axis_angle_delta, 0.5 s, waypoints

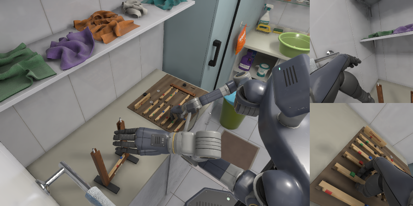R 401 -420 807, 0 0 -100, 89 -45 0, 10, tips 15 32 124, 24 57 125, 7 57 126, -10 40 62, -21 39 56. L 511 124 1321, 62 -33 -71, -78 -34 -52, 96, tips 15 12 123, 21 -106 124, 4 -106 125, -13 -107 122, -28 -104 102. Base. Camera 379 486 1852, 13 -70 -70, -98 -18 0

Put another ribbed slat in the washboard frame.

right position: 0.3 0.2 1.9; gripper: 0.0; thumb: 0.1 1.0 -0.3; index: -0.1 -0.6 -0.2; middle: 0.0 -0.6 -0.2; ring: 0.0 0.0 -0.4; little: 0.0 0.1 -0.4
left position: 0.0 0.0 0.0; rotation: -1.00 0.01 0.02 0.1
base: 0.0 0.0 0.0
